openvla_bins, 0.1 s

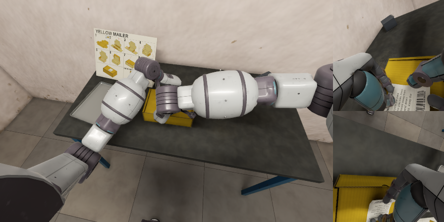R 14 -20 749, 26 -36 90, -57 69 44, 36, tips 19 27 153, 30 70 155, 6 96 155. L 30 -80 839, 0 59 81, -86 41 -30, 5, tips 21 -45 153, 30 -71 154, 5 -71 154. Base. Head 11 54. Camera 1518, 0 -58 -81

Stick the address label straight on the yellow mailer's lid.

128 129 127 128 128 128 77 128 128 128 128 128 128 128 128 128 128 128 128 128 128 128 16 128 128 128 128 128 128 128 128 128 128 128 128 128 128
